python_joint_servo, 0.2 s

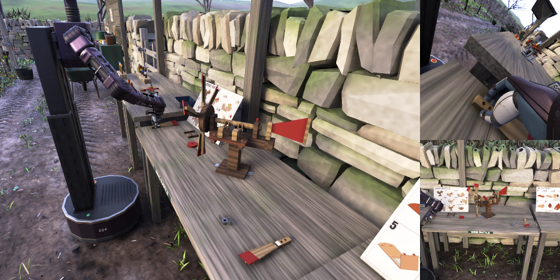R joints 34 32 -65 68 91 -55 -85, 413 -103 14, 0 0 -100, -13 99 0, 12, tips 13 25 104, 20 50 105, 4 50 105, -8 34 53, -18 33 48. Torso joints 808. Base. Camera 266 -1545 617, 31 84 -44, 94 -33 3
arm.servo_j([0.593, 0.565, -1.129, 1.185, 1.584, -0.958, -1.480])
arm.gripper.move(0.012)
arm.move_thumb(0.013, 0.025, 0.104)
arm.move_index(0.020, 0.050, 0.105)
arm.move_middle(0.004, 0.050, 0.105)
arm.move_ring(-0.008, 0.034, 0.053)
arm.move_little(-0.018, 0.033, 0.048)
torso.move(0.808)
base.move(0.000, 0.000, 0.000)

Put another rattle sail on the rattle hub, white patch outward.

arm.servo_j([0.631, 0.628, -1.162, 1.305, 1.583, -0.966, -1.389])
arm.gripper.move(0.000)
arm.move_thumb(0.015, 0.048, 0.095)
arm.move_index(0.018, 0.037, 0.100)
arm.move_middle(0.004, 0.039, 0.099)
arm.move_ring(-0.008, 0.034, 0.051)
arm.move_little(-0.017, 0.033, 0.046)
torso.move(0.807)
